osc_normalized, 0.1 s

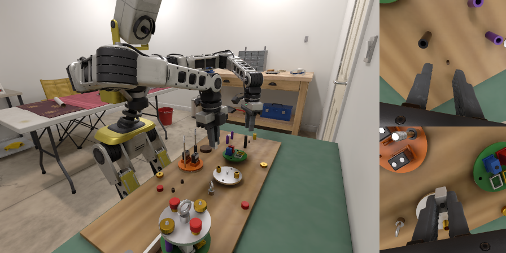R 426 -16 120, 7 7 -100, 24 97 8, 13. L 468 246 98, 0 0 -100, -68 73 0, 28. Base. Camera 704 -578 424, -52 77 -36, 83 55 -2

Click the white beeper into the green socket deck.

[0.079, 0.124, -0.025, 0.030, -0.026, 0.082, 1.00, 0.018, 0.118, -0.020, -0.001, 0.001, -0.177, 0.50, 0.000, 0.000, 0.000]
